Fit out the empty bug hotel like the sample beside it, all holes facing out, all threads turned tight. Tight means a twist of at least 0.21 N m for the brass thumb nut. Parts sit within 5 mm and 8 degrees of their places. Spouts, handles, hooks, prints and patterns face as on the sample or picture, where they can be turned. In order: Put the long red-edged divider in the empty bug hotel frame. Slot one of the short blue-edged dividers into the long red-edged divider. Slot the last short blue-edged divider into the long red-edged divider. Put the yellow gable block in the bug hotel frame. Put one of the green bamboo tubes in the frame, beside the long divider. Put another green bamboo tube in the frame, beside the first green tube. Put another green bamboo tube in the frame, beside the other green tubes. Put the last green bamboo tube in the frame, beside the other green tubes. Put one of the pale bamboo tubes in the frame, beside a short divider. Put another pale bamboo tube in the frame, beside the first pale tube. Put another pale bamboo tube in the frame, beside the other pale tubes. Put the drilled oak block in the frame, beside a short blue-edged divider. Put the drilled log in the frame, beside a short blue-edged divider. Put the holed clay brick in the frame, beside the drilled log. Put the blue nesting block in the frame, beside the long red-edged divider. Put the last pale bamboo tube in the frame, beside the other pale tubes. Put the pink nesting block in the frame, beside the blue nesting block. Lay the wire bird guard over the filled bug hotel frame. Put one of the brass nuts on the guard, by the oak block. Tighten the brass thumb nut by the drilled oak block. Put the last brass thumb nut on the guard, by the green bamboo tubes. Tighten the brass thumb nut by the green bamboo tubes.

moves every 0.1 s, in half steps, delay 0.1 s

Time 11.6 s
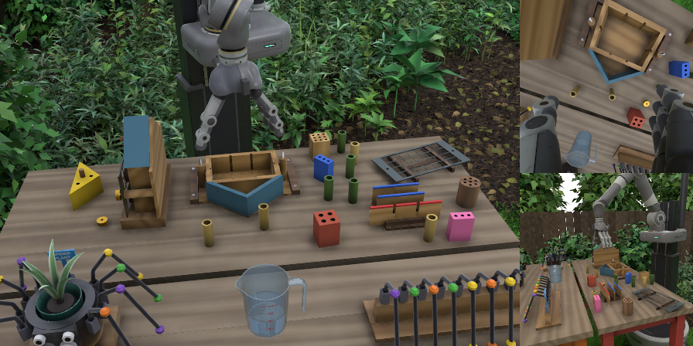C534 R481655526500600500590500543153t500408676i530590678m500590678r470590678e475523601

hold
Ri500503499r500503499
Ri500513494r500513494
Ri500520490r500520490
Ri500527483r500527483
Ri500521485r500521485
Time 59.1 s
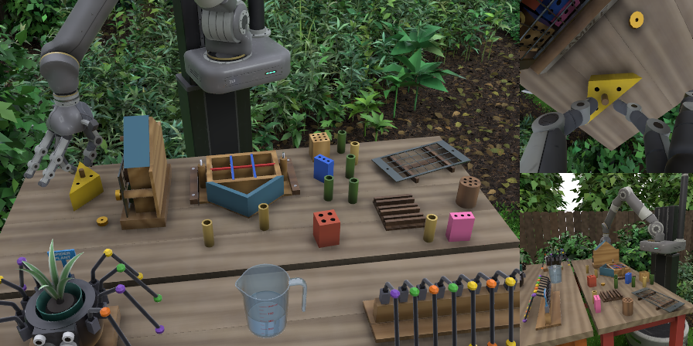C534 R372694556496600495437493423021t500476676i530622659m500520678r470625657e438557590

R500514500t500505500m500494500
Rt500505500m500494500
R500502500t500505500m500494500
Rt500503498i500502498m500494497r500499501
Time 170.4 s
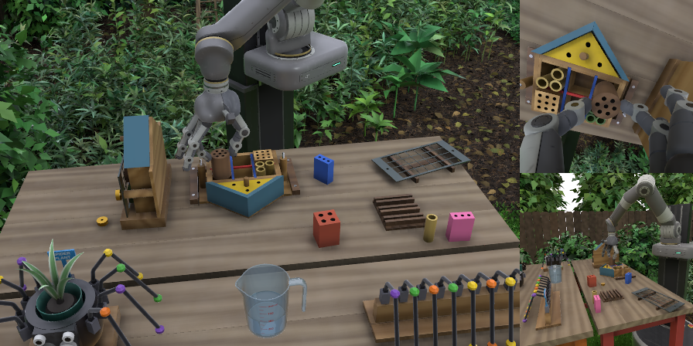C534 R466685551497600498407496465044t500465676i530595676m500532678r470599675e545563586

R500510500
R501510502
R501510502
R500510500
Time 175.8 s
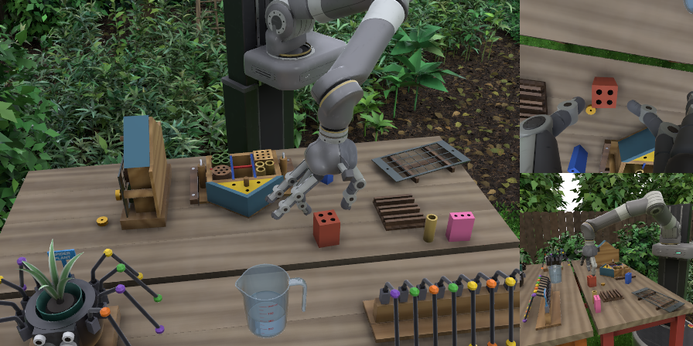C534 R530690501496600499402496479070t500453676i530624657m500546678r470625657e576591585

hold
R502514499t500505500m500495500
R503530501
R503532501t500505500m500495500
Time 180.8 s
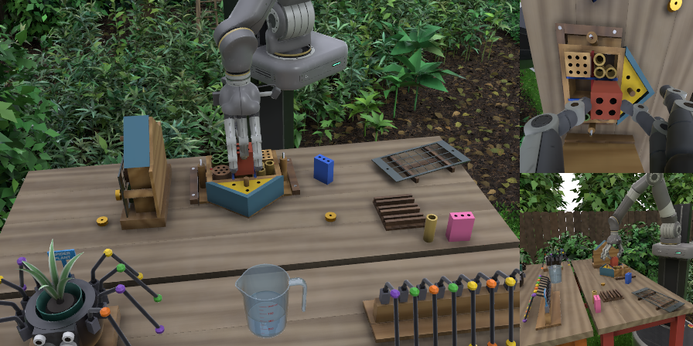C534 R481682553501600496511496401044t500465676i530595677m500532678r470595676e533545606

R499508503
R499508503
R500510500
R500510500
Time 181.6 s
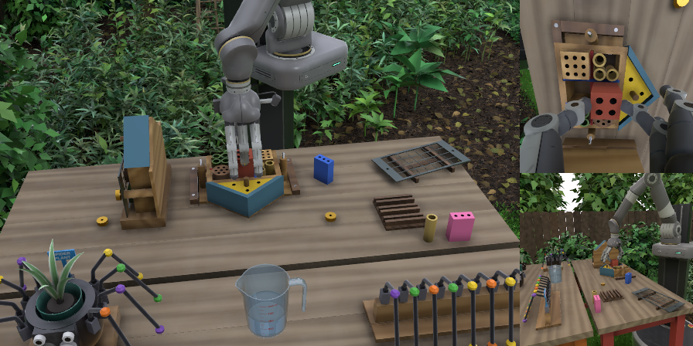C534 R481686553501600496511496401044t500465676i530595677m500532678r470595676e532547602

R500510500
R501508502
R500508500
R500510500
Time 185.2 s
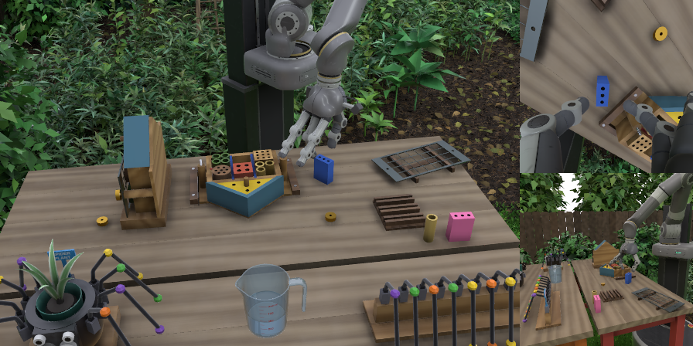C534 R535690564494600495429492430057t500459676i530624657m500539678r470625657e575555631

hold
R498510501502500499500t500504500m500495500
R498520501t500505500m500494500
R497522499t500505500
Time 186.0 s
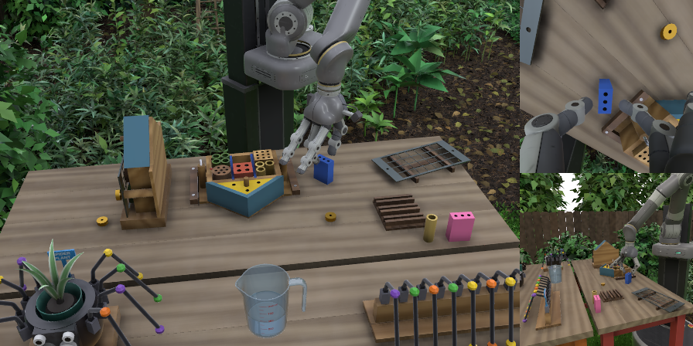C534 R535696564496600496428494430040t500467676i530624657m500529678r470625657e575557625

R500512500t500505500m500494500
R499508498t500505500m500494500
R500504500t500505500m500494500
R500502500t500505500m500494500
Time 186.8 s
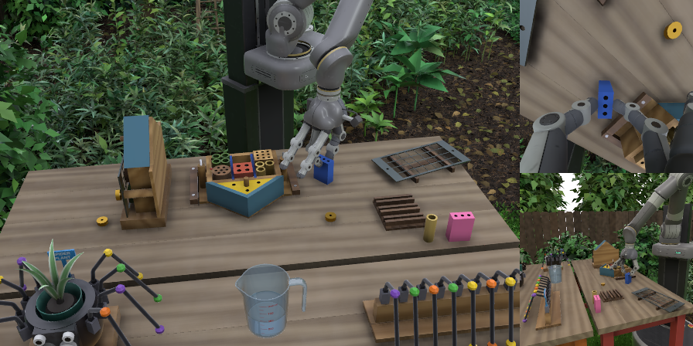C534 R535698564496600496428494430021t500475676i530624657m500519678r470625657e576558623

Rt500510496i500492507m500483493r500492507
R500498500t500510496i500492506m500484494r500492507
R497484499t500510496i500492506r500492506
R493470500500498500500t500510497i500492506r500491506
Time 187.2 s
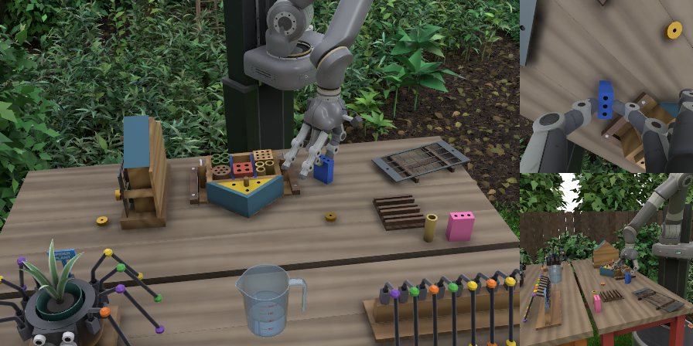C534 R535697564496600496428494430019t500476675i530615665m500518678r470615665e575557624

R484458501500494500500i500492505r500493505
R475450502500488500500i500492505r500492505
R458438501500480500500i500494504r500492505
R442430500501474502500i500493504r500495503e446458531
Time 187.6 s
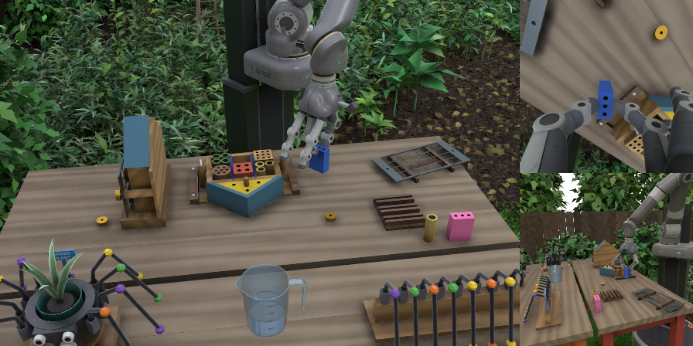C534 R529686564497600495435494424019t500476676i530606671m500518678r470605672e567549631

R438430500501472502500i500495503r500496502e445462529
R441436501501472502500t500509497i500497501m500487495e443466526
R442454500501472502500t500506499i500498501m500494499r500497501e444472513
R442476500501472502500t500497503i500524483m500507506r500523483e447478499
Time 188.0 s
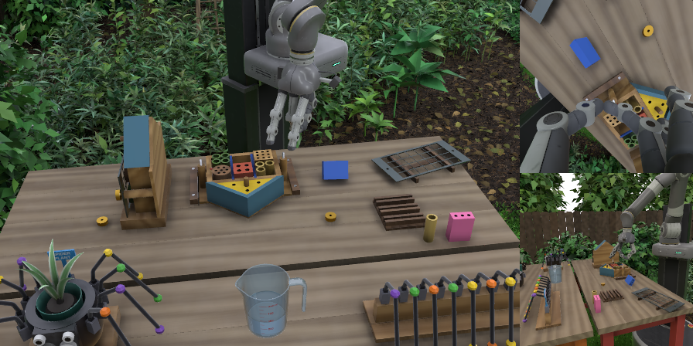C534 R515672564498600494453494412000t500484673i530600674m500504673r470601674e553541636

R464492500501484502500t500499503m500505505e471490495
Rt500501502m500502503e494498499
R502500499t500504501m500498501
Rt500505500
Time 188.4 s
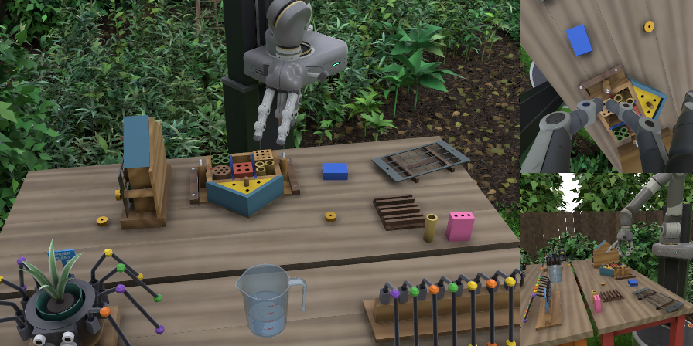C534 R511671564498600494460494409001t500484676i530624658m500508678r470624657e549539635

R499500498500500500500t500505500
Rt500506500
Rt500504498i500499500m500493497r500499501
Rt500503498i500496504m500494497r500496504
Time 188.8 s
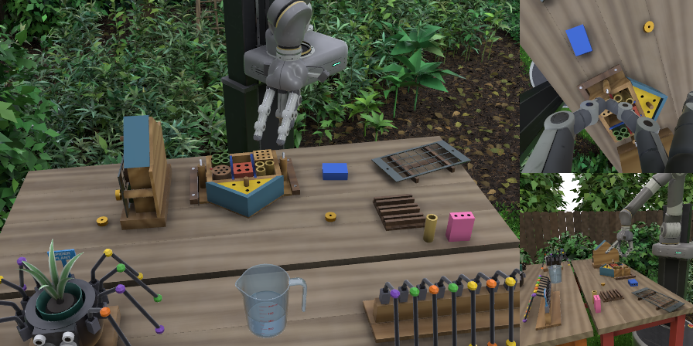C534 R511671564498600494460494409000t500488676i530624658m500508679r470624657e549539635

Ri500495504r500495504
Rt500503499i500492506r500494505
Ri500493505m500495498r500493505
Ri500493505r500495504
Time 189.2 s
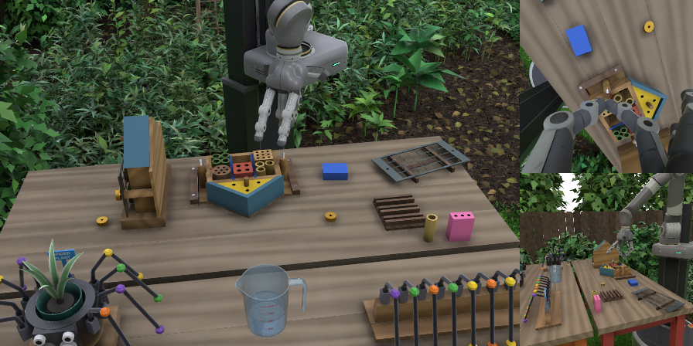C534 R511671564498600494460494409000t500488676i530616664m500507678r470617663e549539635

R501496502t500499499i500497502m500500499r500498502
R503488501t500485501i500504497m500516501r500504497
R506486501500498500500t500473500i500510492m500531500r500508493
R507490500t500470500i500510492m500533500r500509493
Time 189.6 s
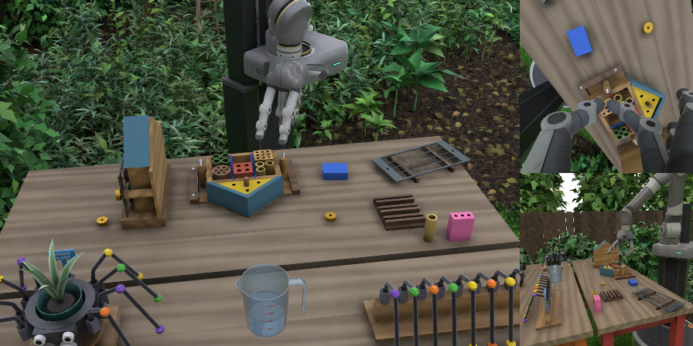C534 R511669564498600494460494408022t500476677i530618662m500521679r470619662e549539637

R510498501502498499500t500479499i500507494m500521499
R516504502502496499500
R531522504502490499500m500503500
R554546505502484499500
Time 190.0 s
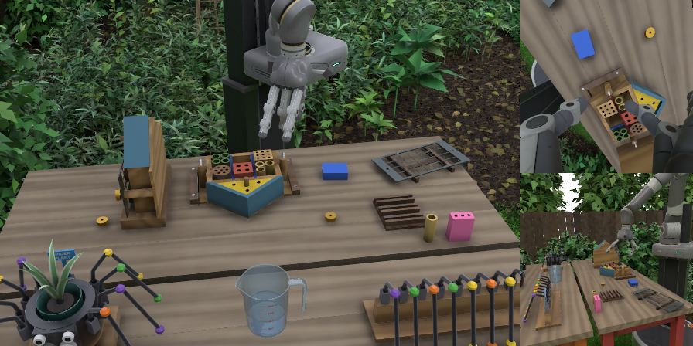C534 R516671565498600495464495407063t500456676i530624657m500542678r470625657e549539637

R569562507503482501500
R573566509503480501500
R576568510503480498500
R575568508503480498500
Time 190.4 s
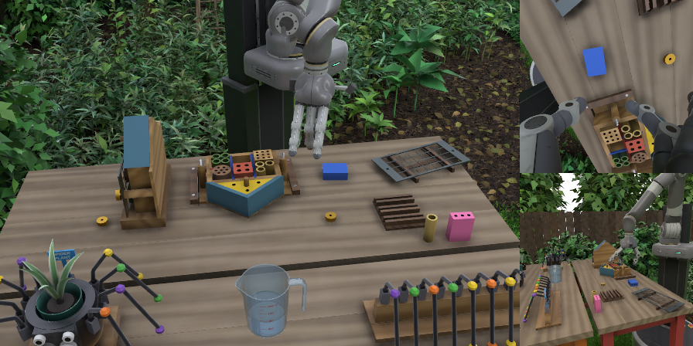C534 R532686567499600498479498402064t500455676i530624657m500542678r470625657e556543630

R571564506503480498500e544530469
R567558507501482497500e540530474
R553548508501486497500
R538534506501490497500
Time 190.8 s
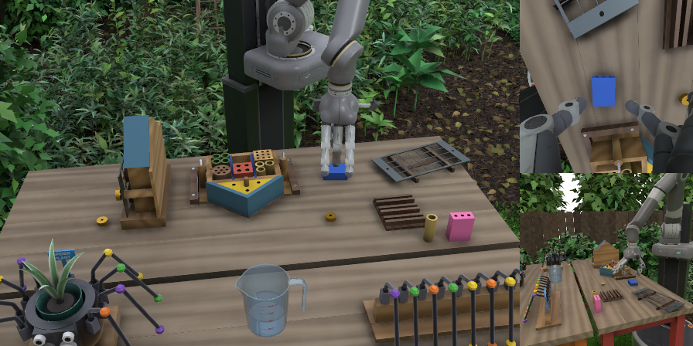C534 R546699568499600500492500400064t500455676i530624657m500542678r470625657e566550624

R523520502501494497500
hold
hold
hold
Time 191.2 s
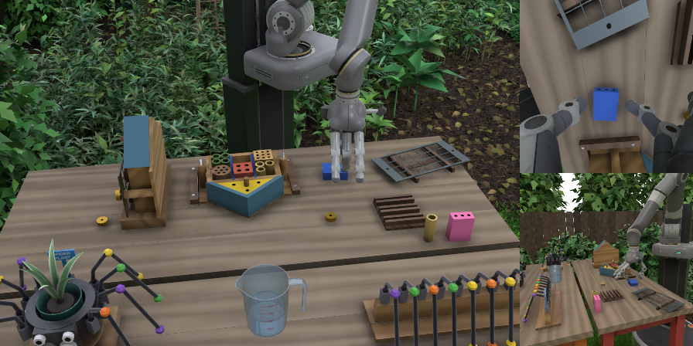C534 R549701569500600500495500400064t500455676i530624657m500542678r470625657e567552623

hold
R502514499m500499500
R502528499t500504500i500499502m500494499r500499501
R501532497t500503500i500500501m500497500r500499500
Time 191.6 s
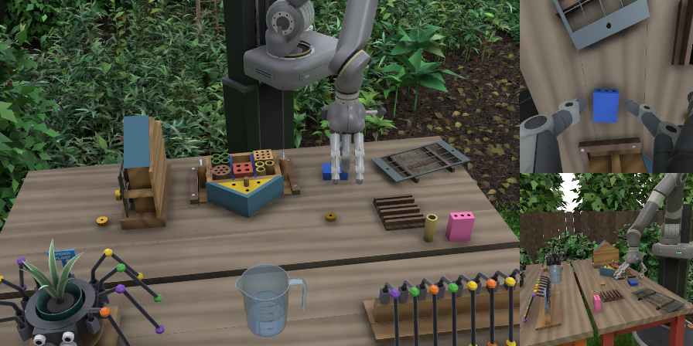C534 R549704568500600500495500400062t500456676i530625657m500541678r470625657e568553620

R500528500t500504500i500499501m500495500r500499501
R500522500498498501500t500501500i500499500m500501500r500502498
R500516500i500501499m500501500
R500510500i500503497r500503497
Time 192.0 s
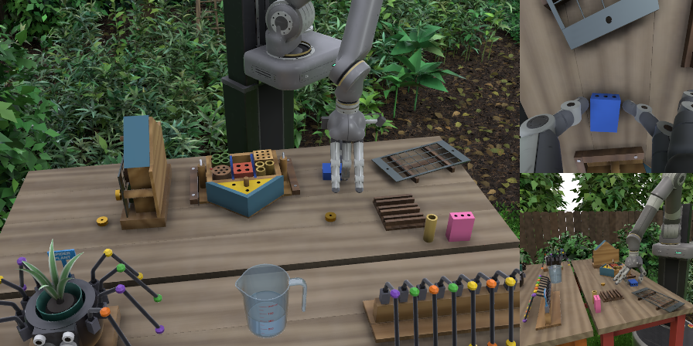C534 R549710568500600500496500400058t500458676i530620661m500539678r470623659e570556616

R500506500i500503497
Ri500505496
Ri500503497r500503497
Ri500505496
Ri500504496
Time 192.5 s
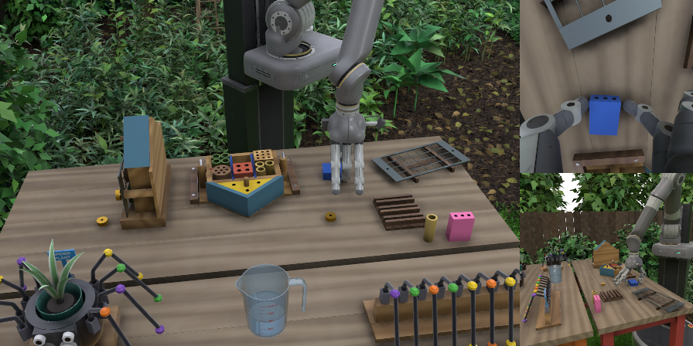C534 R549710568500600500496500400058t500458676i530622660m500539678r470622659e570557615

hold
R500504500
R500506500i500503497
R500506500
R500504500
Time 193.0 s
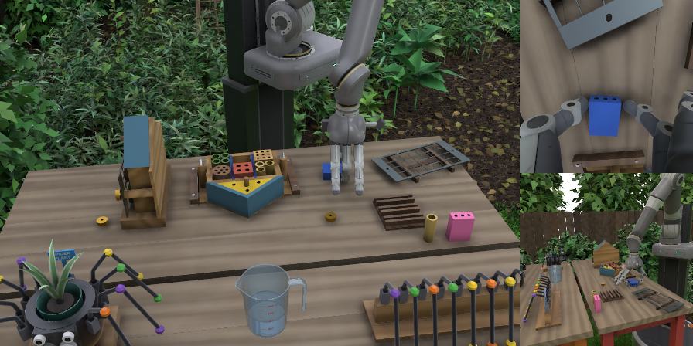C534 R549711568500600500496500400058t500458676i530621660m500539678r470622659e570557614

Ri500503497
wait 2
Rt500505500m500496500r500502498
Ri500505496
Rm500495500
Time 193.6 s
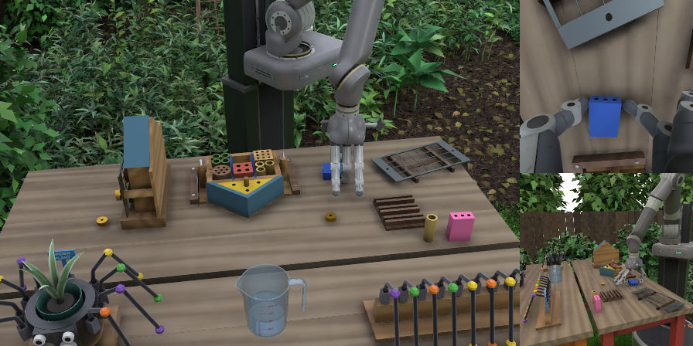C534 R549711568500600500496500400054t500460676i530621661m500537678r470621660e570557614

R500502500t500505500m500496500
Rt500505500m500496500
Rt500505500m500496500
Rt500501500m500499500
Rt500504499i500498501m500493499r500502498
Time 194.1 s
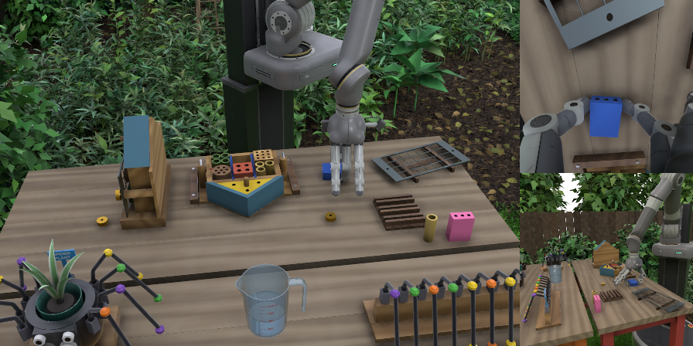C534 R549711568500600500496500400048t500463676i530624658m500533678r470621660e570557614

Rt500509498i500494505m500487497r500498502
Rt500511497i500493506m500484495r500494505
Ri500492506m500485496r500492506
Rt500512497i500492506m500485496r500492506
Ri500492506r500494504
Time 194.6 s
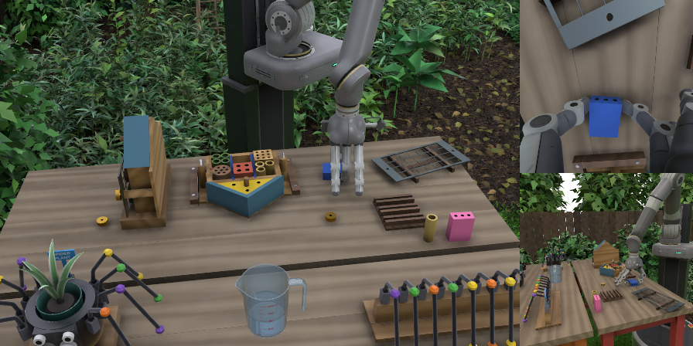C534 R549712568500600500496500400045t500464675i530615665m500531677r470613667e570557614

Ri500492505r500494504
Ri500492505r500494504
R499498498t500509498i500492505m500488497r500494504
R497492499t500507499i500492505m500491498r500496502
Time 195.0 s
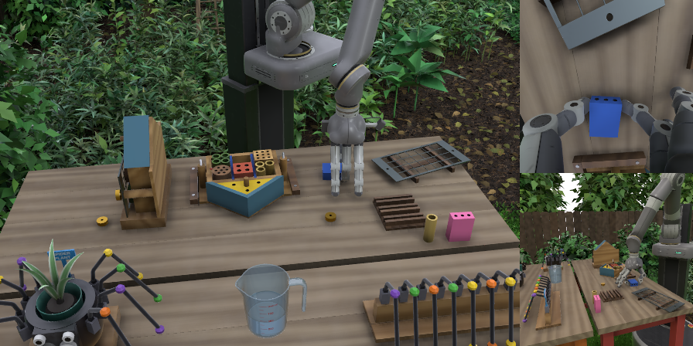C534 R549711568500600500496500400045t500464675i530605671m500532677r470606672e570557614

R496484501t500506499i500493504m500493499r500499501
R496476501t500505499i500497501m500494499r500501499
R496470501t500504500i500501499m500495499r500502498
R496468501i500505497m500495499r500507495
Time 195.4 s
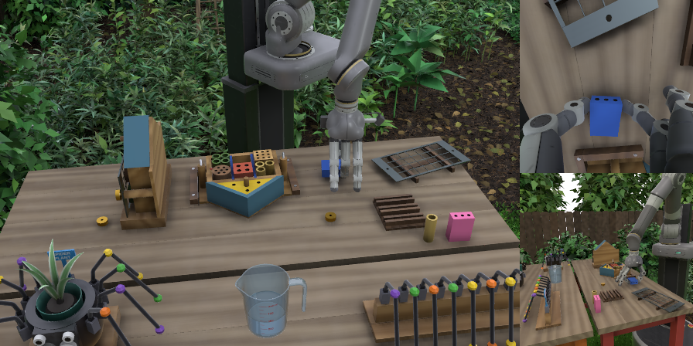C534 R548706568500600500496500400046t500463676i530599674m500533678r470603674e568554618

R494468499t500503500i500507496m500496499r500512492
R494470499i500508496r500513491
R496474501i500507496r500509493
R496478501i500505496m500496499r500506495
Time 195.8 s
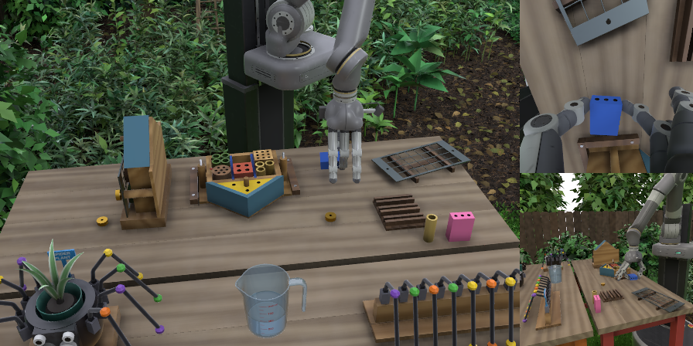C534 R547700568500600499496499400047t500463676i530608669m500533678r470612667e565550623

R497486499i500504497
Rt500503499i500504497r500506495
R500500500
Ri500502499
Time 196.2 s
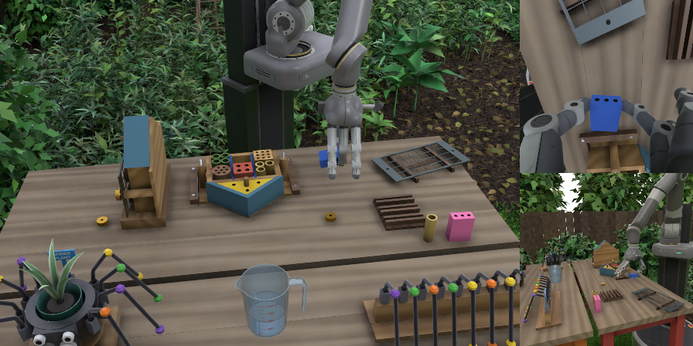C534 R547698568500600500496500400047t500463676i530613666m500533678r470613667e564549625

Ri500502499m500497499r500506495
hold
Rt500502500r500506495
hold
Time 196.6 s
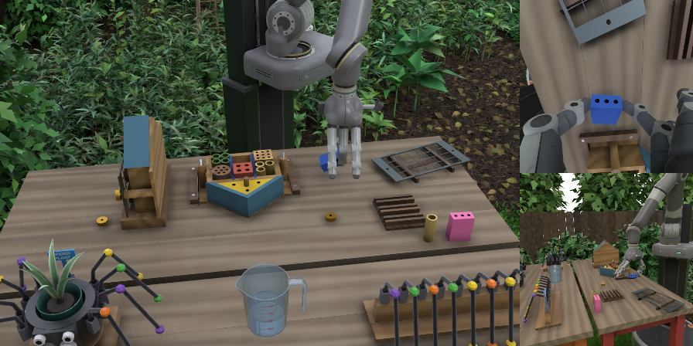C534 R547698568500600500496500400047t500463676i530615665m500534678r470613666e564549625

hold
Rt500505499m500492499
Rt500509498i500496502m500486497r500503498
Rt500512497i500493505m500483495r500499500
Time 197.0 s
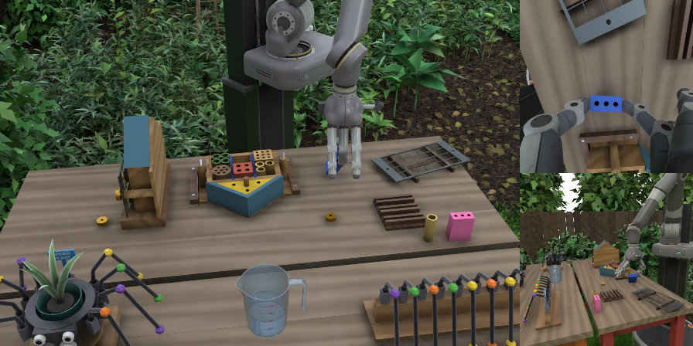C534 R547698568500600500496500400046t500463676i530614666m500532678r470614666e564549625

Ri500492505r500497502
Ri500492505r500496503
Ri500492505m500484496
R500498500i500492504r500500499
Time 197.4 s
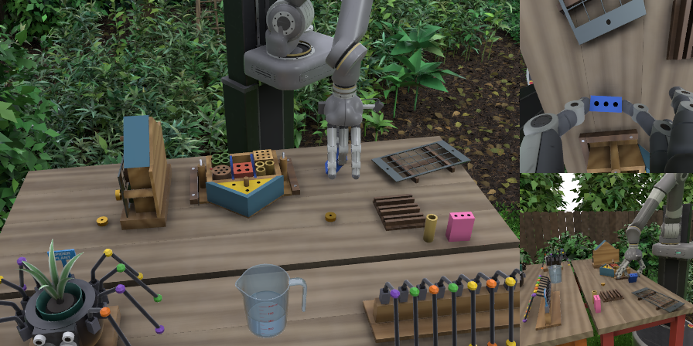C534 R547698568500600500496500400045t500464676i530604672m500532678r470609670e564549625

R500486500
R500474500i500496502r500499501
R498472501501500497500i500496502r500493504
R500476500500500493500e480486513
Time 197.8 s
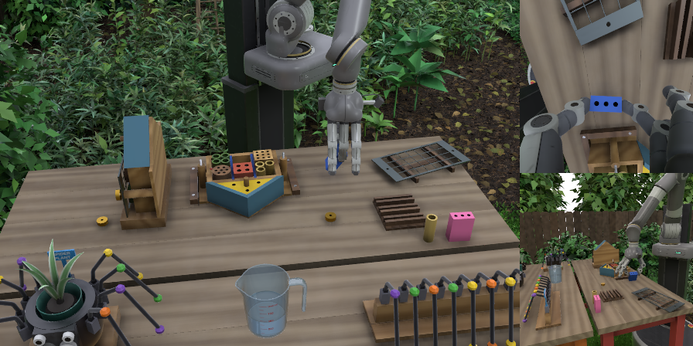C534 R547694568501600500496500400045t500464676i530597675m500532678r470606671e561547628

R498486501501500490500r500497502e475486502
R499494503498500487500r500497501e465484490
R498502501497502478500e455488475
R498510501498500468500e458494461
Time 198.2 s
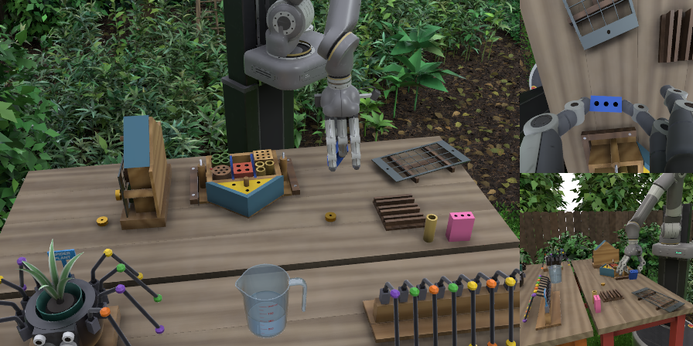C534 R547692569512599499495499400045t500464676i530595676m500532678r470600674e554544626

R497512502499500465500r500497501e465502451
R498512504499500465500r500496502e465506444
R499512503496500464500e466514437
R498514501496502464500
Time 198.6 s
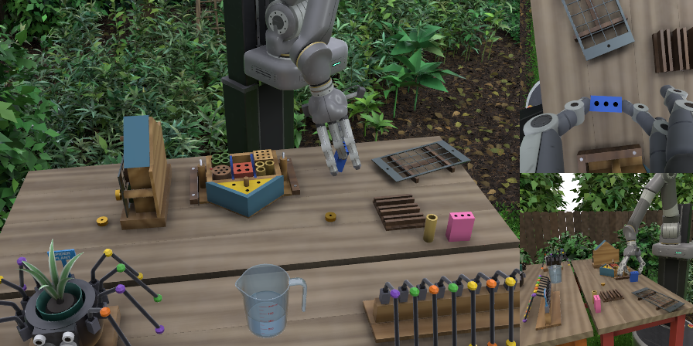C534 R547695569538593497496499400045t500464676i530595676m500532678r470596676e546545614

R498512501498502468500
R498512501498500475500
R498514501498500479500
R499514503499500484500
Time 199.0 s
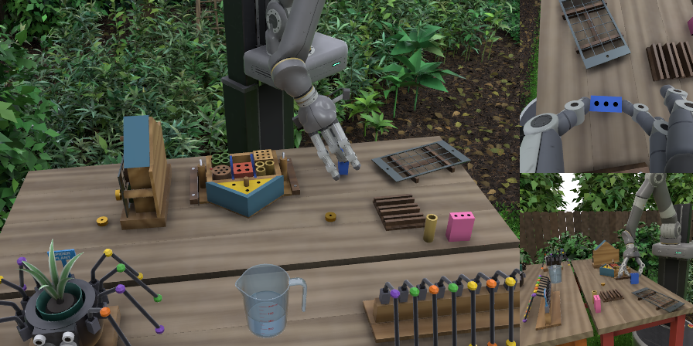C534 R548697570556583495495498400045t500464676i530595676m500532678r470595676e542551600

hold
hold
hold
hold
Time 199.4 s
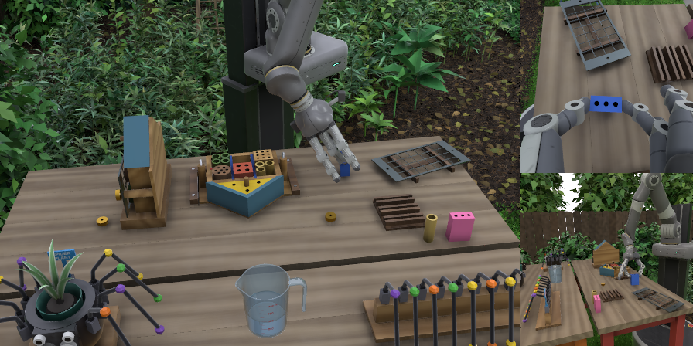C534 R548698570558581495495498400045t500464676i530595676m500532678r470595676e541552597

R499506498497500499500
R499512498496500501500
R500512500
R500508500
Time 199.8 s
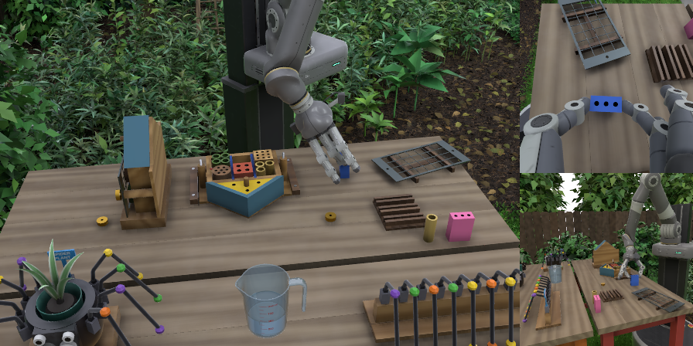C534 R548700569558581494495496400045t500464676i530595676m500532678r470595676e541554596

hold
hold
hold
R500504500
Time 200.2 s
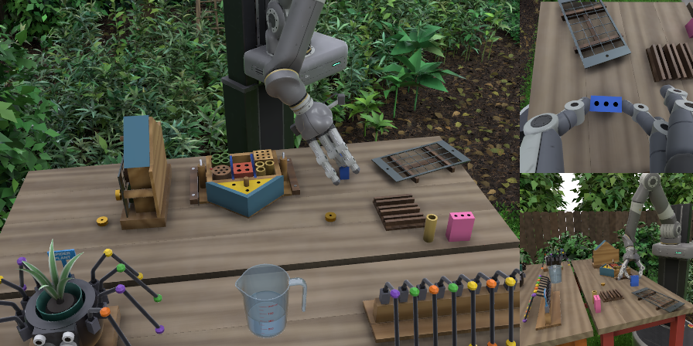C534 R548701569558581494495496400045t500464676i530595676m500532678r470595676e541554595

R500506500
hold
hold
hold
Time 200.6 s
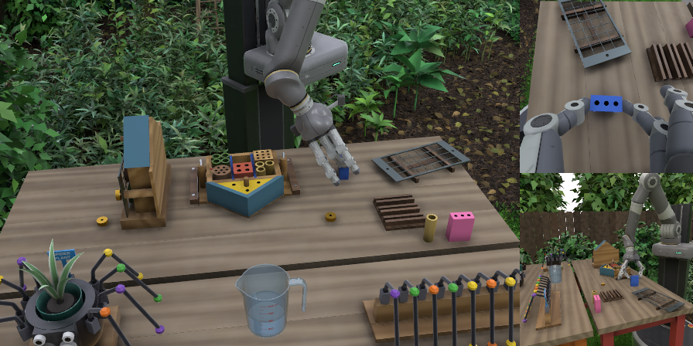C534 R548701569558581494495496400047t500463676i530595676m500533678r470595676e541555595

Rt500506499m500491498
Rt500499500m500499500
Rt500498500m500501500
Rt500497500m500502500
Rt500497500m500503500
hold
Rt500499500i500507497m500503500r500507497
Ri500517491r500517491
Ri500522486r500521487
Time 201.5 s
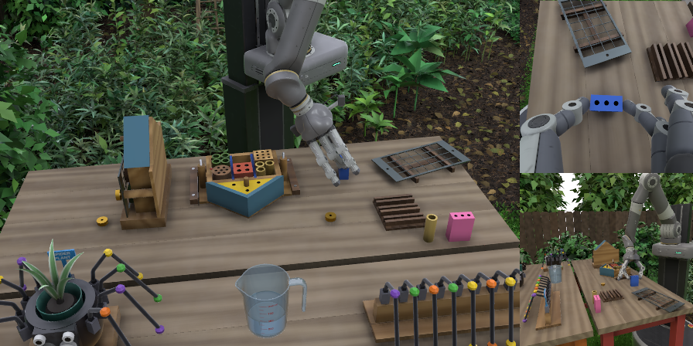C534 R548701569558581494495496400054t500460676i530603673m500537678r470603673e541555594

Rt500499500i500518487r500517488
Ri500512491r500513490
Ri500508494r500508493
Rr500505496
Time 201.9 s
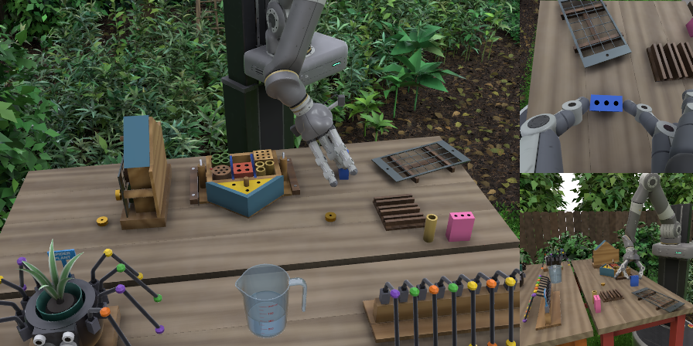C534 R548701569558581494495496400055t500460676i530623659m500538678r470622660e541555594

Rt500493500i500502498m500507500
R500498500
R500488500r500500499
R499474503i500503497m500502500
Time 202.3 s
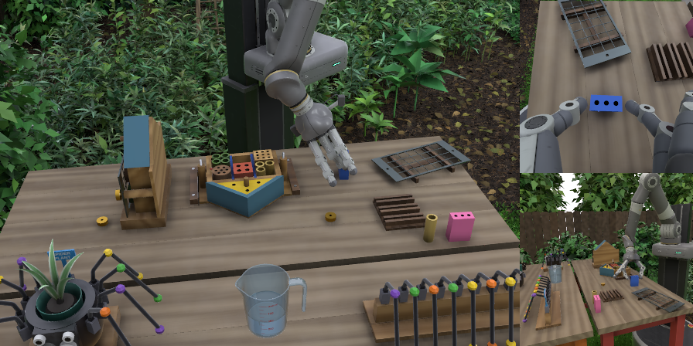C534 R548700569558581494495496400066t500454676i530622659m500544678r470624658e541554596

R499466503500498500500t500499500r500501499
R500468500501496502500
R501474497501490504500
R503482498499484506500
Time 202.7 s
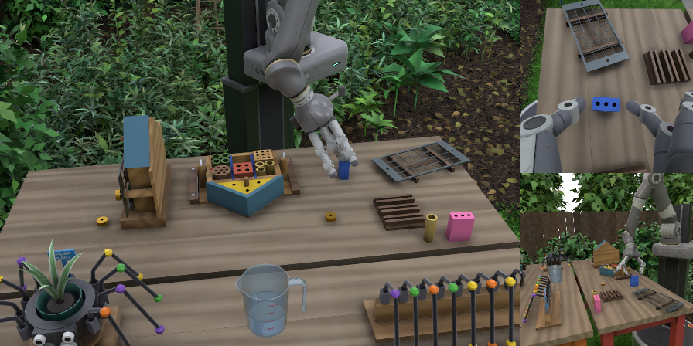C534 R547694570557582496499496400067t500454676i530622659m500544678r470625656e539548603

R503488498499474510500
R502494496498464516500
R505496497495458518500
R506496498494454516500
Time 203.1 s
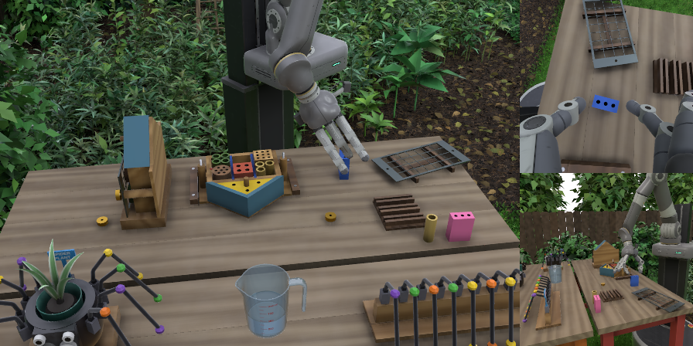C534 R548692569548588507525495403067t500454676i530622659m500544678r470625657e541546608

R503498498494454516500
R503498498492456517500
R506498498489456517500e523496523
R506496501488456515500
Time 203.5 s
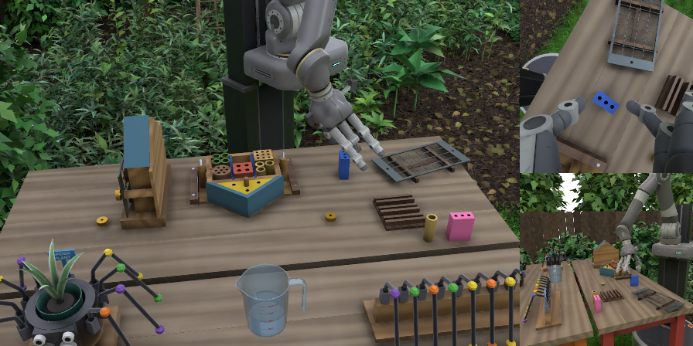C534 R549691569532593516557494418067t500454676i530622659m500544678r470625657e545546612

R506498501487456513500
R504498499486454512500
R504498499486454512500
R506498501485456510500
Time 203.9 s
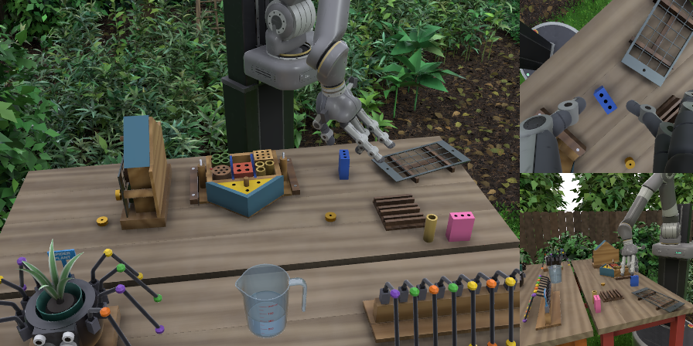C534 R549691569518597514583493444067t500454676i530622659m500544678r470625657e547544617

R504496502484456508500
R501496502483456507500
R503498501483458507500
R501500502484462505500
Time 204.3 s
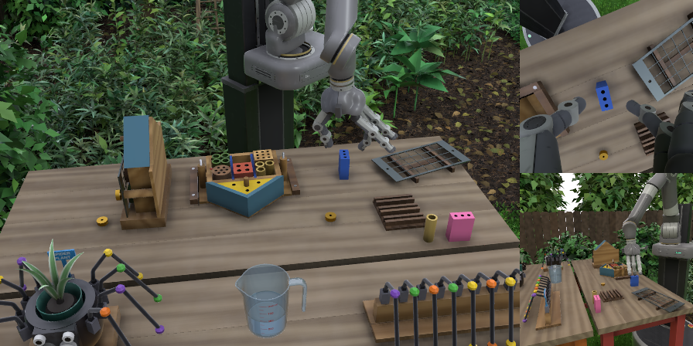C534 R550690569509599506597493476067t500454676i530622659m500544678r470625657e545541622

R501498502487468502500
R501498502490478499500
R500500500496486501500
R500500500498494501500
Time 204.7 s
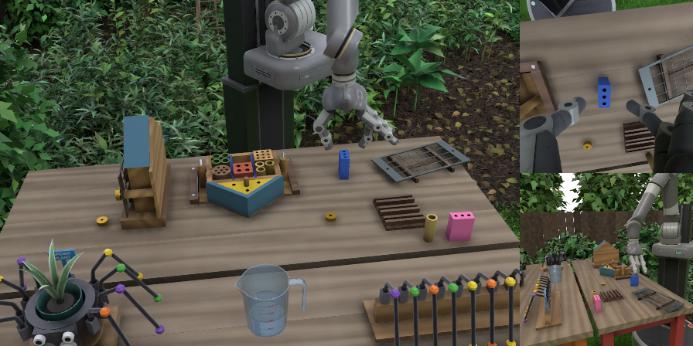C534 R550690569507600500600493495067t500454676i530622659m500544678r470625657e542540625

R500500500
hold
hold
R501510502t500505500i500503498m500495500e512506497
